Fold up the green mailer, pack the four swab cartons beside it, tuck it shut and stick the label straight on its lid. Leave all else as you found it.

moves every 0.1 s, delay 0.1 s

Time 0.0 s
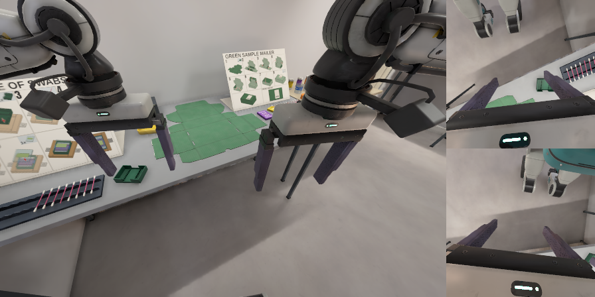C541 R536569300500600500401500487128e610513288 L452571311500600500401500486128e390518271 E493541

hold
R500498500 L500498500
R500492500e500492500 L500492500e500492500
R500484500e500483500 L500484500e500483500
R500477500e500478500 L500477500e500478500
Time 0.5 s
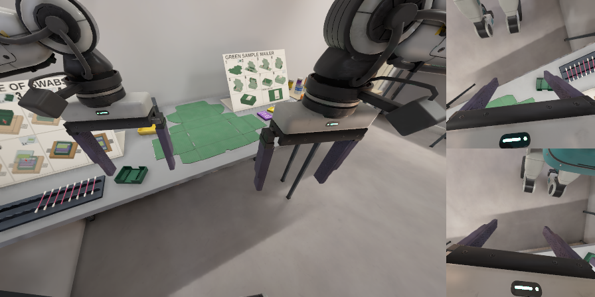C541 R536569300500600500401500487128e609513288 L452570311500600500401500486128e390518271 E493541

R500474500e499477500 L500473500e501477500
R500476500e499478500 L500476500e501478500
R500479500e500479500 L500479500e500479500
R500480500e500479500 L500480500e500479500
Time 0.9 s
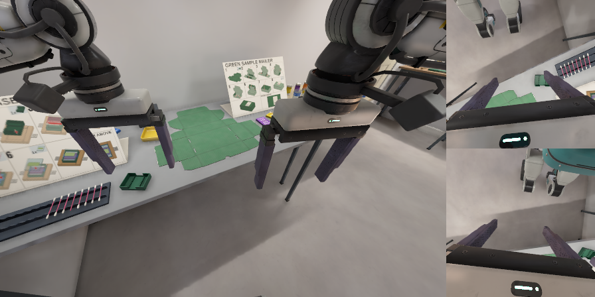C541 R536568300500600500401500487128e609513288 L452569311500600500401500487128e390518271 E493541

R500480500e500480500 L500480500e500480500
R500481500e500481500 L500481500e500481500
R500481500e500481500 L500482500e500481500
R500485500e500482500 L500485500e499482500
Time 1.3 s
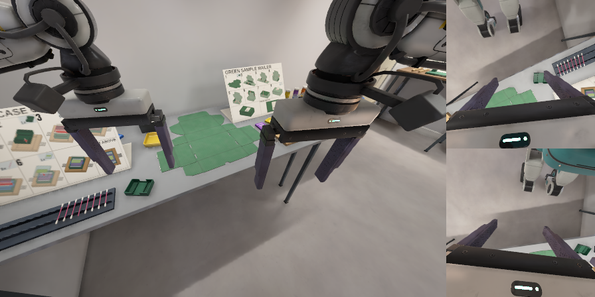C541 R536568300500600500401500487128e609513288 L452569311500600500401500487128e390517271 E493541

R500492500e501488501 L500492500e499488500
hold
R500500500
hold
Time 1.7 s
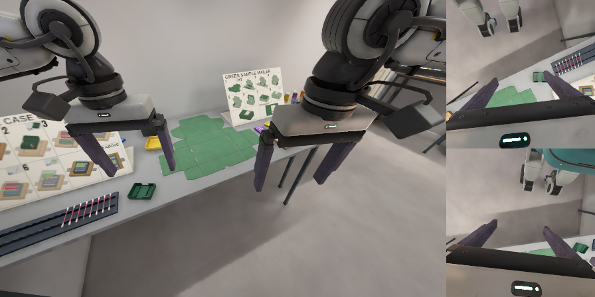C541 R536570300500600500401500487128e610514288 L452571311500600500401500487128e390518271 E493541

hold
hold
B505500500
B518500499
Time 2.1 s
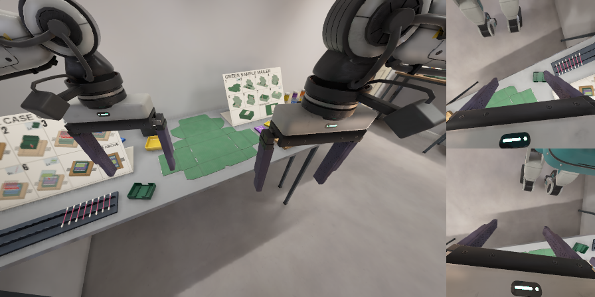C541 R536569300500600500401500487128e610514288 L452571311500600500401500487128e390518271 E493541

B533500499
B546500499
B554500498
B556500498
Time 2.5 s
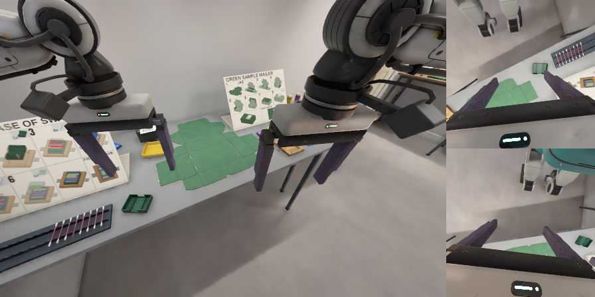C541 R536569300500600500401500487128e610514288 L452571311500600500401500487128e390518271 E493541

B552500498
B543500499
B530500499
B514500499
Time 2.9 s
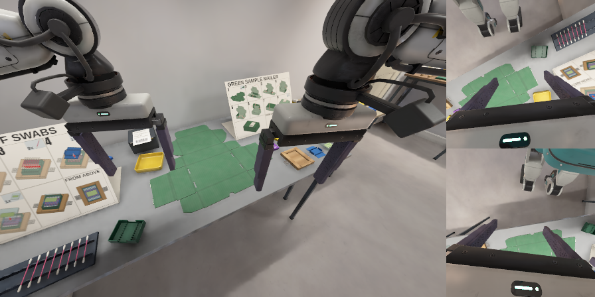C541 R536570300500600500401500487128e610513288 L452571311500600500401500486128e390518271 E493541

hold
hold
hold
hold
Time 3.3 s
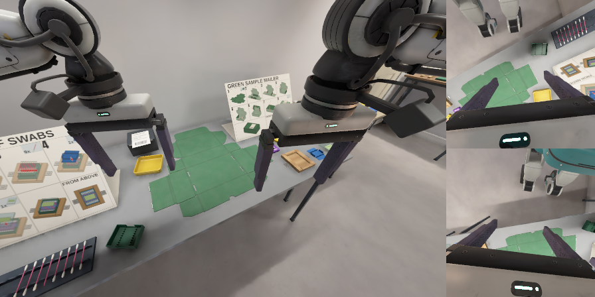C541 R536569300500600500401500487128e609514288 L452571311500600500401500487128e390518272 E493541

hold
hold
E503503
E515514
E528526
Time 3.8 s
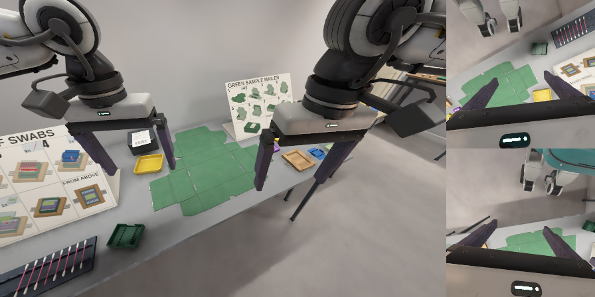C543 R538569299500600500400500490128e611513285 L455570313500600500401500490128e391518275 E494543

E532529
hold
hold
hold
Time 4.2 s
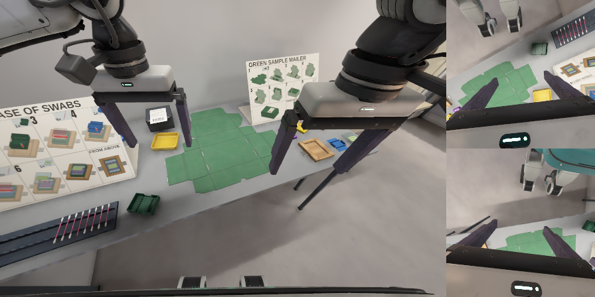C547 R545567296500600500400500499128e616511275 L462569317500600500400500499128e396516286 E500548

hold
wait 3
R484499494496502507460 L516500495497498493460
R466497488492505514460 L534498490493495485460
R448490483487508522460 L552492485489492477460
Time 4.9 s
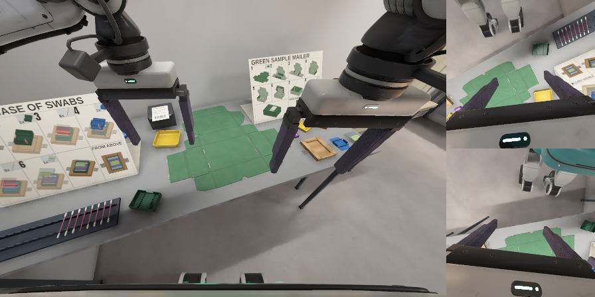C548 R540567294493600496400493502128e616513276 L468569316507600497400507497128e396518287 E500548

R435481481482512528500e497510508 L565484482486489471500e502515505
R430470484479515530500e497510508 L569474484483486469460e502516505
R432461489478517530460e497512508 L567465489482484468460e502517505
R437453498478518530460e498513507 L562456497481482469462e501518504
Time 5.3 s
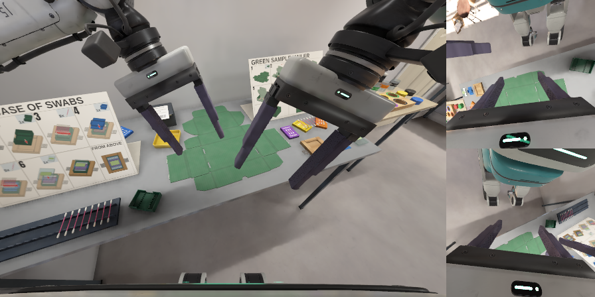C548 R513557287453585476413460527081e613517280 L495560309549586482414543474080e398524290 E500548

R442447507477520529477 L555449504479481470500e500517503
R449442517475522527500 L548444512477480471500
R456439526474523526500 L541441521476478472500
R465439537474523526500 L532441531475477473500
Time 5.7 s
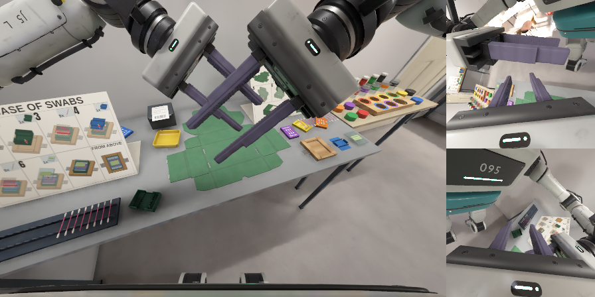C548 R489534292417549473447448566050e612521283 L518538312584550480450559437050e399530292 E500548

R473441547473524525500e498508504 L522442540475476474500
R482446559472526523500 L513446548473476474500
R489451572472528522500 L509451550472474476500
R499457584471529522500 L504461555471471479500
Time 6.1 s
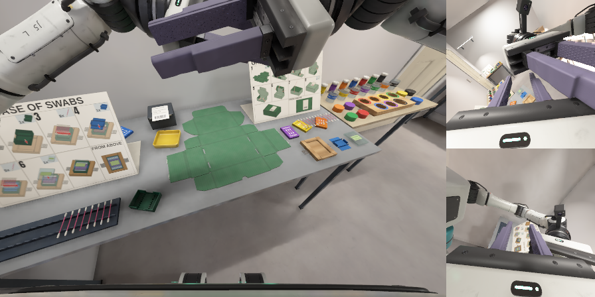C548 R479510309401511492489471595047e611523285 L524514332599509496493537407050e402537294 E500548

R508471584469527520500 L493466563470467480500
R516485585467528518500 L480476569469466483500
R524500579466528519500 L464473576469466481500
R534516578464531521500 L450477581469466479500
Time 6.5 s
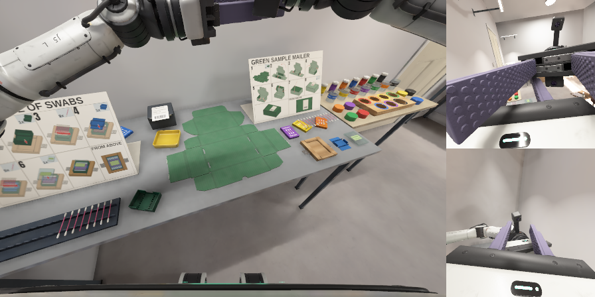C548 R482495344405494529528512595050e607514285 L524509355594495533532490406053e400527292 E500548

R544531576461533524500 L437483586468464476500
R549552566460532523500 L432494575468466476500e502450483
R499502499498501500497 L508493487509506504500
hold
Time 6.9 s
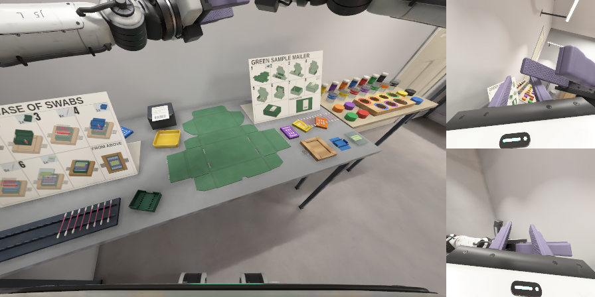C548 R488496360412494547542534584048e606511284 L509508378578493563554457428045e398517288 E500548

hold
hold
hold
R507493505499503504500 L491500507496497496500
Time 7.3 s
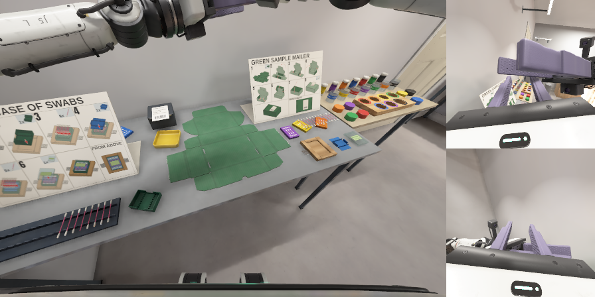C548 R488495361413494548543534583047e606509283 L516508371584493554549468419050e399519290 E500548

R516482510498506507503 L481500516493493492500
R528469515498509512500 L469504526490490488500
R537464520496512515500 L459508532487487485500
R544473532490516519500 L449510540483483481500
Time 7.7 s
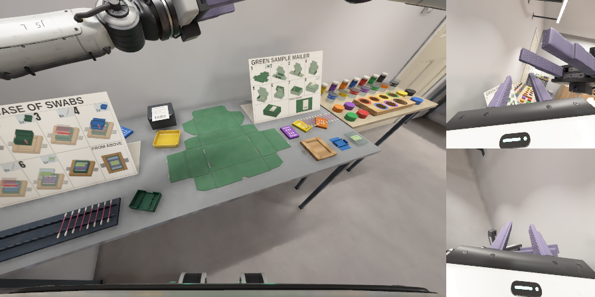C548 R497485366419485557547543577051e609509281 L505508379576489564552452429050e396522288 E500548

R546486540485518522500 L446511542481480479500e496489494
R546506545481519521500 L448514540480478480500e501483496
R544524546478519519500 L453517536480478482500e506480498
R542539543476520517500 L456527530479479484500e509479499
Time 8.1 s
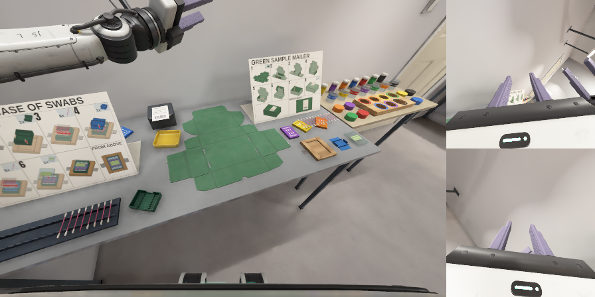C548 R516483384444481580546573550050e609506279 L483514396550491586549421463050e395517286 E500548

R540551538474520515500 L456534524478479486500e510479499
R539560529472519514500 L458543516476479488500
R537567520471519512500 L461550507475480490500
R534574510470518509500 L465556498473481491500
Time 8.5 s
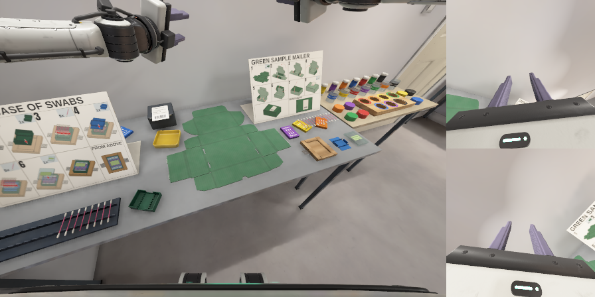C548 R536510400474511596532595498050e604501280 L462533405518519596533406512050e399509286 E500548

R529579501469517508500e487490504 L469559490471482492500
R526581489468516507500e488494505 L474561480470484493500
R521581478467515505500e490500507 L480562470469485494500
R516579467465513504500e492504509 L485559460467487495500
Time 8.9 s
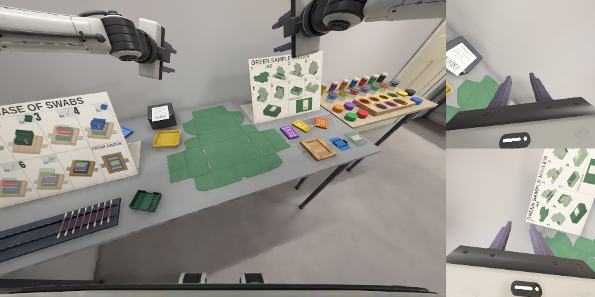C548 R548545396493553584516584448050e600500282 L450559397500558582515419557050e402506286 E500548

R510575457464511504500e493507510 L491555451466490496500
R506569447464509503500e495510509 L497549442466492496500
R502562439463507502500e495512510 L501542436465494496500
R499552432463505502500e495511510 L505533431464496496500
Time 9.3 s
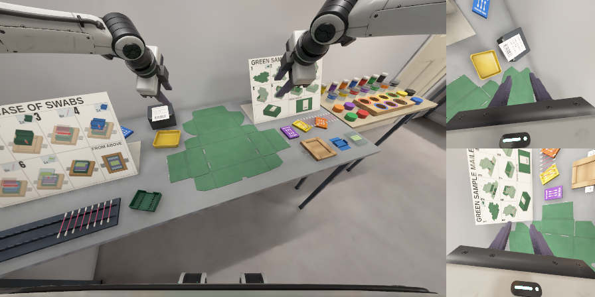C548 R551572377500586552505552415050e598503286 L448578376496587549502451587050e403507287 E500548

R497541430464503501500e495512510 L507524430465498497500
R496527440470502501500e496511508 L508514440472500497500
R496516456478501501500e496508506 L507506456480501497500
R498507477488500500500 L503502476488500499500
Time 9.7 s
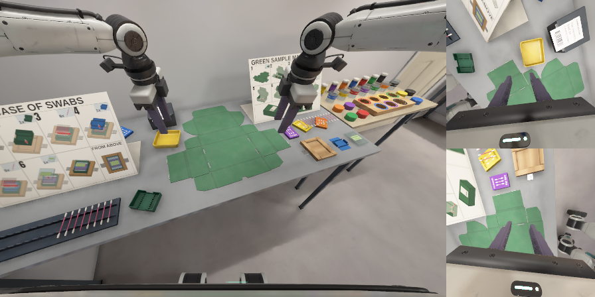C548 R550587350499600507500507400050e597508289 L451587349500600506499494600050e403509288 E500548

R500502493
L501500500499500500500
L500500500
hold
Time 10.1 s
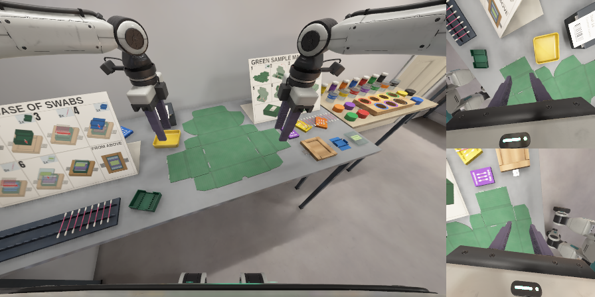C548 R550588346500600500500500400050e597508289 L451587346500600499499501600050e403510289 E500548

R500501504501499501469 L501502499500499500470
R499509521507497502500 L508511489500496500500
R499517540514494502500 L515522477500494500500
R498521548517492503500e500513506 L518527471500492500500e497500498
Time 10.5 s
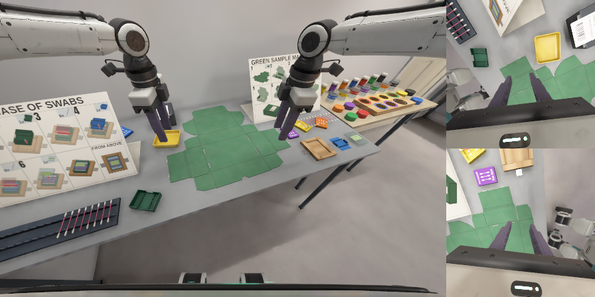C548 R549592355497599510505510401038e597511291 L454592340500600500494500600050e403510288 E500548

R498521550519492503500e500514505 L519526471500492500500e500499500
R498521550519492503500e500517506 L519525471500492500500e503501502
R498521550519492503500e500520507 L518526471500492500500e504502503
R498520550519492503500e499523507 L519527471500492499500e506503505
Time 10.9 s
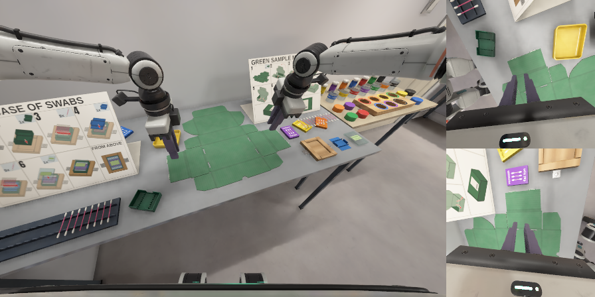C548 R548602377490593534515536408019e596519294 L463604328500600500482500598020e404510289 E500548

R498521549519492504500e498526507 L518528472500492499500e509505507
R498526545519492504500e497530507 L515532476499492500500e510507509
R499532539518492503500e497533506 L512534482499492500500
R499531526515494502500e499527502 L508530489500493500500
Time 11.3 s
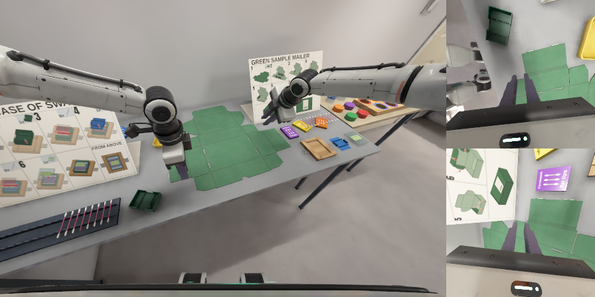C548 R548611394482583553522556420019e594531297 L469616318500600500471500596020e409514293 E500548

R499527512511496502500e501520501 L503524495500495500500e501516506
R499520503507497501500e501513500 L500518498e496519504
R500516501e499509501 L500515500e496516503
R500511500 L500511501
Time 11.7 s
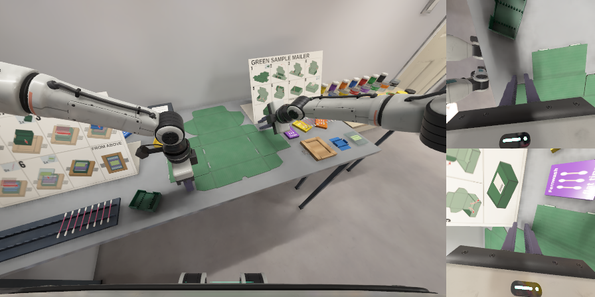C548 R547622399477574563526567430019e594538297 L470625316500600500465500594020e409520295 E500548

R500512500 L500513501
R500513501
L500514501
hold
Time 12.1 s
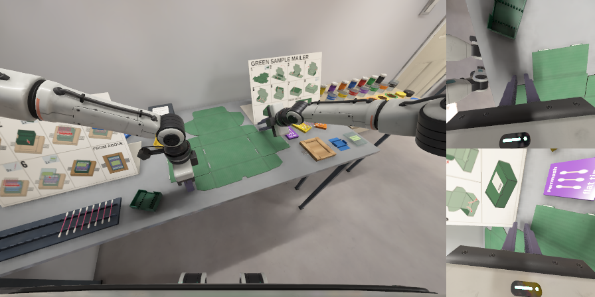C547 R547622400476573564526568431019e594539298 L470626317500600500465500594020e409521297 E500548

hold
R498507498 L501508504
R497502494498501500500e506501497 L502503506
R497501487497502500500 L500502505501502499500
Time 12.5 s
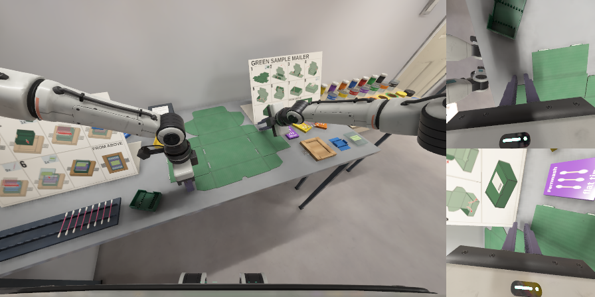C548 R547621397477574563525567430019e595538297 L470625317500600500466500594020e409520295 E500548

R499501481495503499500 L498501502501503499500
R503502475492505498500 L491501493500505500500
R504504470489506497500 L488501490500507500500
R506506467485507496500 L486501488500507500500
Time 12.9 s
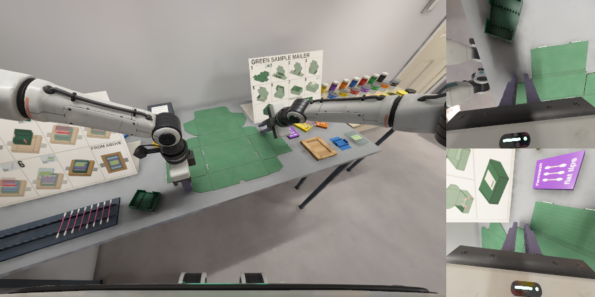C548 R548621388483580557522560423019e598534295 L467625315501600500472500596020e405520294 E500548

R506507467481507495500 L487501488500507501500
R505508467477507495500 L487502488500508501500e484507493
R505509467473507495500 L487501489500507500500e484508492
R503509474473506495500 L490502491499505500500e489504494
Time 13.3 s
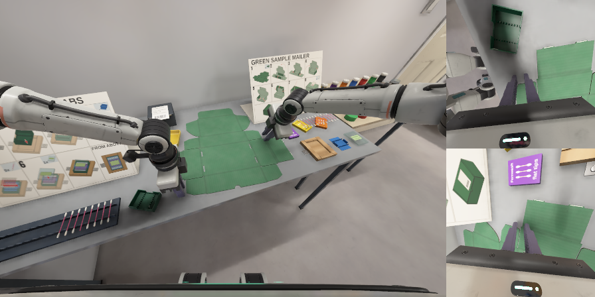C548 R550623375495595531516531406019e594531297 L462625310501600501483499599020e399522290 E500548

R501509481474504496500 L493502495499504500500
R501508487477502497500 L495501495
R501504493486501498500 L495499495500501501500
R503498499495499500500 L495493498
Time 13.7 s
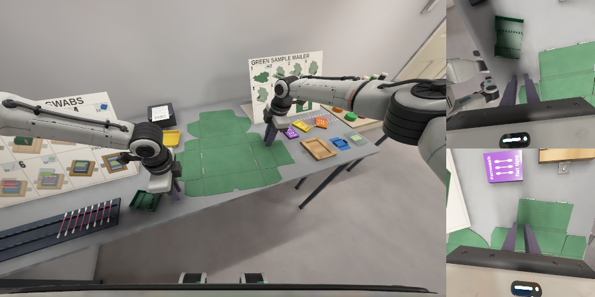C548 R551625370500600501513501401019e579537302 L460625307500600500487500599020e396522288 E500548

R505488503499495500500 L496478508500501500500
R506481504500492500500 L496469522500502500500
R503486502500494500500 L494479538500503500500
L493493550500503500500
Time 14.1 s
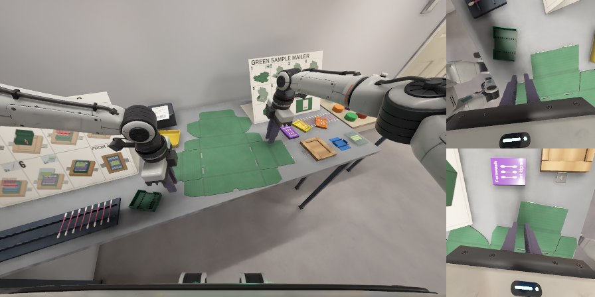C548 R553619371500600500521500402019e579536303 L457616317500600500489500599020e395519287 E500548

L492500555500502500500e513506511
L492501555500502500500e517506513
L491500555501502500500e520509515
L491502554501502500500e522511515
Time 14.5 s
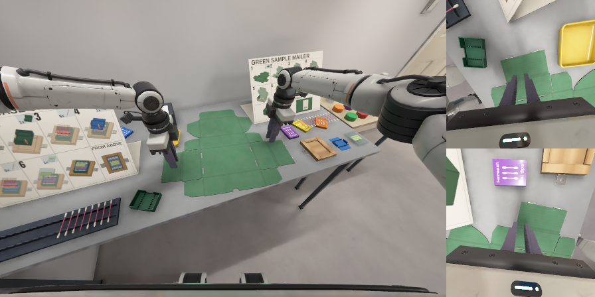C548 R553619371500600500521500402019e579536302 L454616340501600499493501600020e402523292 E500548

L492508551501502501500
L494513543501502501500
L497510525
L499504509502501500500
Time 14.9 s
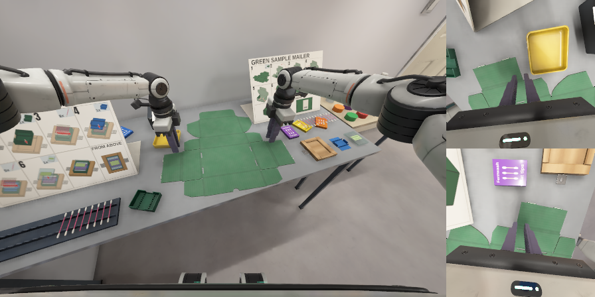C548 R553619371500600500521500402019e579536302 L451619357500600498495502600020e412530298 E500548

hold
L499500500
R499501502501500500481 L499500501502499500480
R497500508505501501500 L500500502506495501500
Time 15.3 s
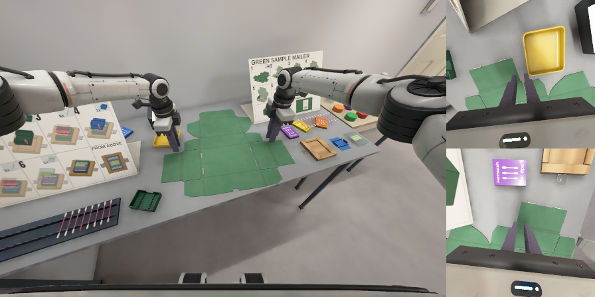C548 R553619371500600500521500402019e579536302 L451619358500600501495499600020e411529298 E500548

R496500513510502502500 L500500504510492502500
R495500516512503502500e513493496 L500500504511491502500
R495502515510502502500e508494496 L501502504510492501500
R497506509506501502500 L501506503506496500500e498495498
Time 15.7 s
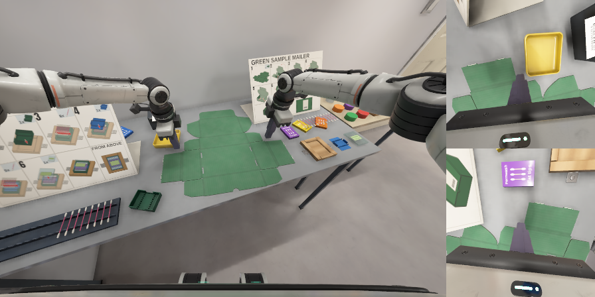C548 R551619377497599515518515403000e583533301 L451619360497599516484483597000e407526296 E500548

R500510504 L500510501e501501501
R501512501 L501510501
R500511500 L500511499500500500500
R499508499 L500508499
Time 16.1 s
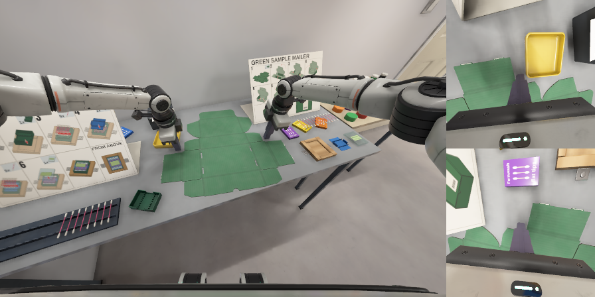C548 R551624378496598517517517403000e583536301 L451624360497598518483482597000e408528296 E500548

R499505498 L500506498
R497503494 L500503495
R496502489 L499502491
R496502486 L498502488
